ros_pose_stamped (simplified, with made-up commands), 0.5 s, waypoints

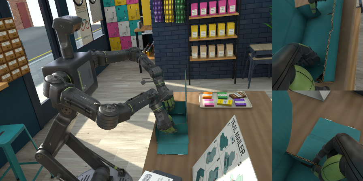R 587 -99 855, 48 32 -82, 13 -95 -29, 0, tips 16 36 123, 18 47 121, 6 45 62, -11 43 56, -22 41 51. L 507 120 869, -6 10 -99, -63 77 11, 60, tips 15 -9 125, 21 -84 126, 4 -85 125, -12 -88 121, -27 -90 109. Base. Camera 662 -1068 1523, -24 89 -40, 97 21 -12
right_pose: {position: {x: 0.5874, y: -0.0992, z: 0.8549}, orientation: {x: -0.953, y: -0.026, z: -0.254, w: 0.161}}
right_gripper: {position: 0.0000}
right_thumb: {thumb_x: 0.0156, thumb_y: 0.0364, thumb_z: 0.1234}
right_index: {index_x: 0.0182, index_y: 0.0474, index_z: 0.1206}
right_middle: {middle_x: 0.0064, middle_y: 0.0449, middle_z: 0.0624}
right_ring: {ring_x: -0.0105, ring_y: 0.0428, ring_z: 0.0562}
right_little: {little_x: -0.0219, little_y: 0.0413, little_z: 0.0509}
left_pose: {position: {x: 0.5067, y: 0.1199, z: 0.8689}, orientation: {x: 0.336, y: -0.940, z: -0.055, w: 0.011}}
left_gripper: {position: 0.0604}
left_thumb: {thumb_x: 0.0151, thumb_y: -0.0093, thumb_z: 0.1246}
left_index: {index_x: 0.0212, index_y: -0.0844, index_z: 0.1257}
left_middle: {middle_x: 0.0038, middle_y: -0.0850, middle_z: 0.1250}
left_ring: {ring_x: -0.0122, ring_y: -0.0878, ring_z: 0.1214}
left_little: {little_x: -0.0275, little_y: -0.0895, little_z: 0.1090}
base: {forward: 0.0000, left: 0.0000, turn_left: 0.000}

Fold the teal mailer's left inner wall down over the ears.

right_pose: {position: {x: 0.5857, y: -0.0993, z: 0.8426}, orientation: {x: -0.957, y: -0.025, z: -0.239, w: 0.160}}
right_thumb: {thumb_x: 0.0205, thumb_y: 0.0671, thumb_z: 0.1091}
right_index: {index_x: 0.0211, index_y: 0.0291, index_z: 0.1105}
right_middle: {middle_x: 0.0063, middle_y: 0.0449, middle_z: 0.0632}
right_ring: {ring_x: -0.0107, ring_y: 0.0431, ring_z: 0.0561}
right_little: {little_x: -0.0215, little_y: 0.0413, little_z: 0.0508}
left_pose: {position: {x: 0.5371, y: 0.1154, z: 0.8678}, orientation: {x: 0.389, y: -0.920, z: -0.055, w: 0.015}}
left_gripper: {position: 0.0606}
left_thumb: {thumb_x: 0.0153, thumb_y: -0.0089, thumb_z: 0.1245}
left_index: {index_x: 0.0212, index_y: -0.0847, index_z: 0.1257}
left_middle: {middle_x: 0.0038, middle_y: -0.0846, middle_z: 0.1251}
left_ring: {ring_x: -0.0122, ring_y: -0.0863, ring_z: 0.1219}
left_little: {little_x: -0.0282, little_y: -0.0883, little_z: 0.1092}
base: {forward: 0.0000, left: 0.0001, turn_left: 0.001}
